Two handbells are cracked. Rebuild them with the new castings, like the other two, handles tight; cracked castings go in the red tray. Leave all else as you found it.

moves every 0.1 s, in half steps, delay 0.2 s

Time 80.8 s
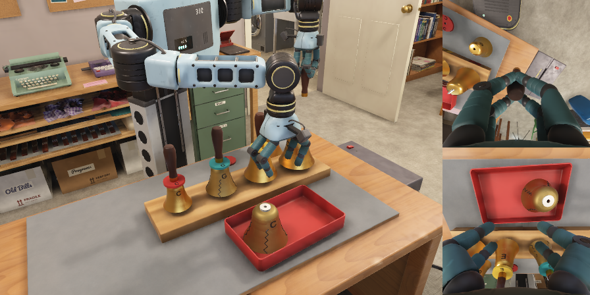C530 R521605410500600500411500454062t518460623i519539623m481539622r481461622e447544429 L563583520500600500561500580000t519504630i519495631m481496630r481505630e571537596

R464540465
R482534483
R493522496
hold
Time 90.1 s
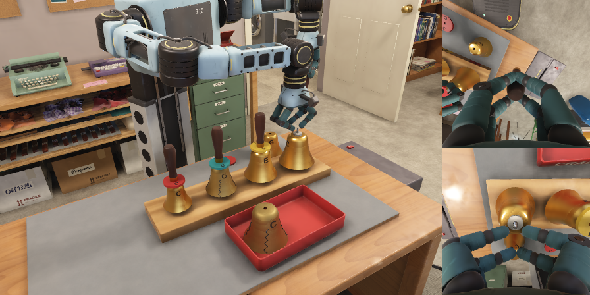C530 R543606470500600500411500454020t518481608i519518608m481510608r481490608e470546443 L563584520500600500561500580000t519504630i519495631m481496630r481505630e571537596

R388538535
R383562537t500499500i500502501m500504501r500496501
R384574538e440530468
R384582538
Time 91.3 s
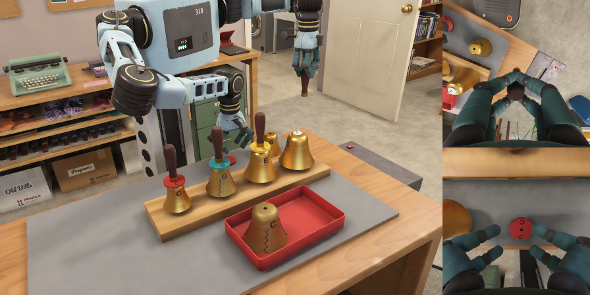C530 R498633485500600500411500454040t518471613i519528612m481528612r481472612e446560432 L563583520500600500561500580000t519504630i519495631m481496630r481505630e571537595

hold
hold
hold
hold
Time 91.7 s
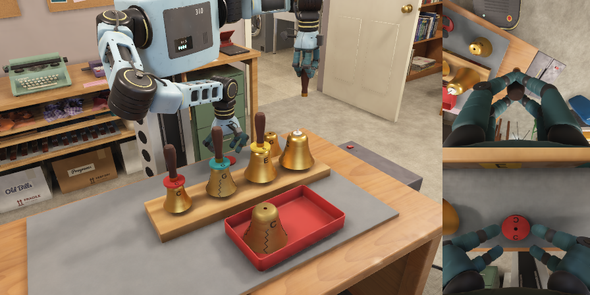C530 R496635486500600500411500454040t518471613i519528612m481528612r481472612e445560432 L563583520500600500561500580000t519504630i519495631m481496630r481505630e571537595

hold
R499500502
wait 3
R500506500
R498516499
R497528501
R497536501
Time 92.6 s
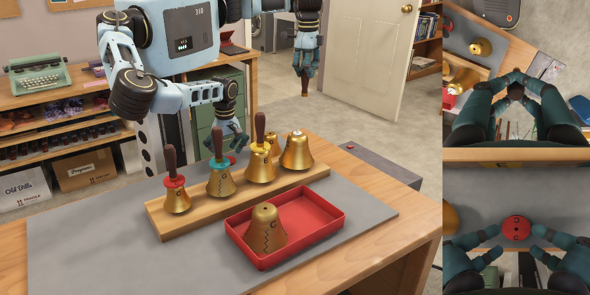C530 R496636485500600500411500454040t518471613i519528612m481528612r481472612e446561432 L563583520500600500561500580000t519504630i519495631m481496630r481505630e571537595

R497536501
R497530501
R497518501
hold
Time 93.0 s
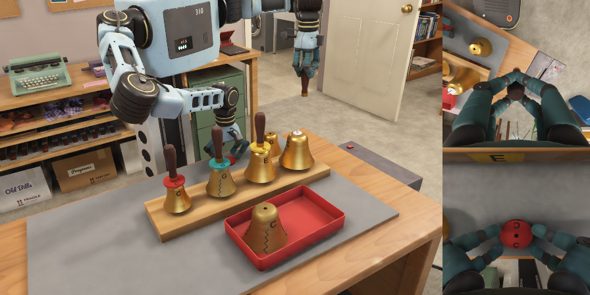C530 R496642486500600500411500454040t518471613i519528612m481528612r481472612e446564433 L563583520500600500561500580000t519504630i519495631m481496630r481505630e571537595

hold
hold
Rt500503497i500497497m500497497r500503497
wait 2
Rt500503498i500497498m500497498r500503498
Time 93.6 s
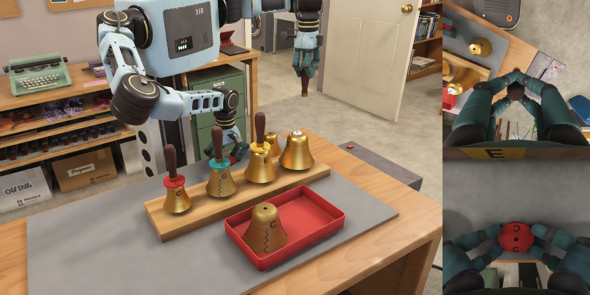C530 R496643486500600500411500454038t518473611i519527611m481527611r481473611e446564434 L563584520500600500561500580000t519504630i519495631m481496630r481505630e571537595

Rt500504499i500496499m500496499r500504499
Rt500504499i500496499m500496499r500504499
Rt500505500i500495500m500495500r500505500
Rt500501500i500499500m500499500r500501500
Rt500502498i500496498m500497498r500503498
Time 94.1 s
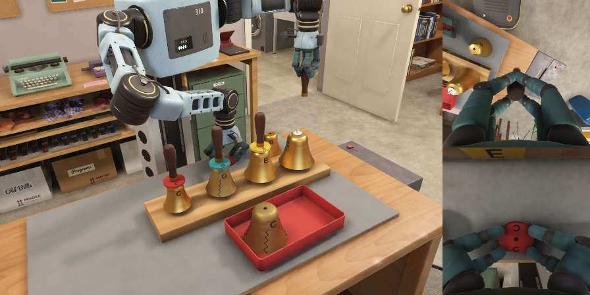C530 R495643486500600500411500454029t518477609i519523610m481523609r481477609e446564434 L563584520500600500561500580000t519504630i519495631m481496630r481505630e571537595

Rt500504497i500493496m500494496r500506496
R498498499i500492495m500492495r500508495
R500488500t500505497
R504474500
R520456501
R538442502
R560430503
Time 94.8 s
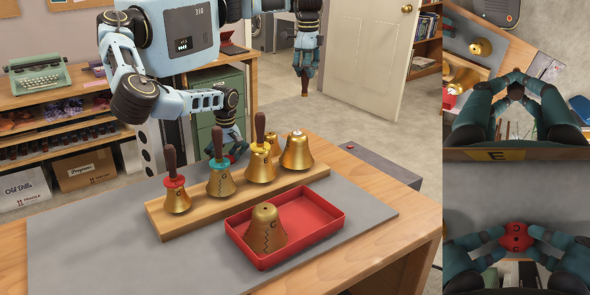C530 R497639485500600500411500454029t518477609i519523609m481523609r481477609e446563433 L563583520500600500561500580000t519504630i519495631m481496630r481505630e571537595

R580422500
R593418496
R600416488
R597416480
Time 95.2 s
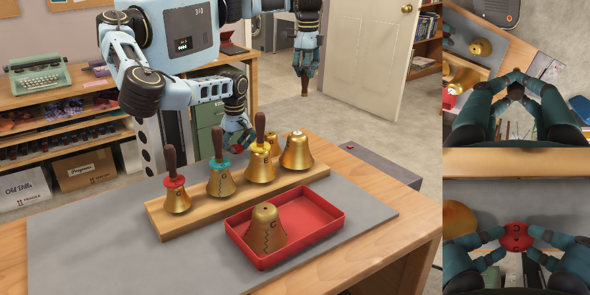C530 R507629485500600500411500454029t518477609i519523609m481523609r481477609e454558435 L563584520500600500561500580000t519504630i519495631m481496630r481505630e571537595

R595416471
R592416463
R590416455
R588422445
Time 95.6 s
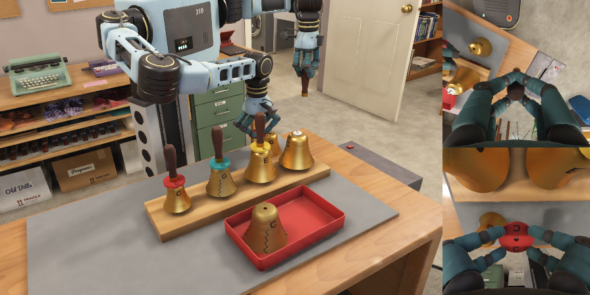C530 R524615482500600500411499454029t518477609i519523609m481523609r481477609e463551438 L563584520500600500561500580000t519504630i519495631m481496630r481505630e571537595

R583434438
R574458435501500498500
R563484438
R543508453
